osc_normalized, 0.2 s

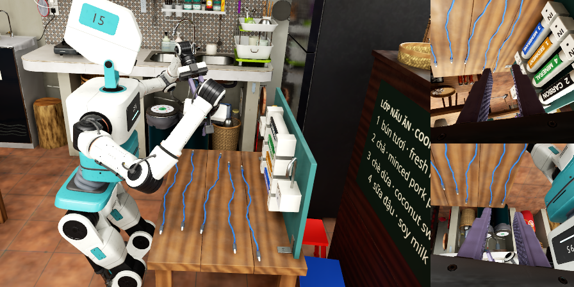R 409 -180 370, -19 64 -75, -98 -10 16, 35. L 402 196 347, 40 -56 -72, 89 43 16, 32. Base. Camera 493 -1317 885, -2 90 -44, 100 4 4

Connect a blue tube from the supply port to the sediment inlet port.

[0.119, -0.112, -0.207, -0.196, -0.089, 0.051, 0.45, 0.113, -0.018, -0.190, 0.216, 0.051, -0.052, 0.51, 0.000, 0.000, 0.000]
